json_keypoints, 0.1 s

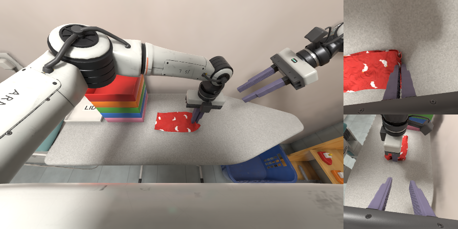R 460 -277 1029, -1 64 -77, 100 1 -1, 44. L 425 -106 894, 1 9 -100, 0 -100 -9, 4. Base. Head 0 55. Camera 142 0 1342, 57 0 -82, 0 -100 0
{"right": {"points": [461.2, -353.8, 1120.7, 428.2, -277.0, 1028.9, 492.3, -276.5, 1028.5]}, "left": {"points": [423.7, -115.8, 1013.3, 424.6, -117.7, 892.7, 424.5, -93.3, 894.8]}, "base": [0.0, 0.0, 0.000], "head": [0.001, 0.959]}

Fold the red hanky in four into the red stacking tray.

{"right": {"points": [461.3, -353.8, 1120.6, 428.2, -276.9, 1028.7, 492.3, -276.5, 1028.4]}, "left": {"points": [423.7, -114.9, 1019.3, 424.6, -114.5, 898.9, 424.5, -94.6, 900.6]}, "base": [0.2, 0.0, 0.000], "head": [-0.001, 0.958]}
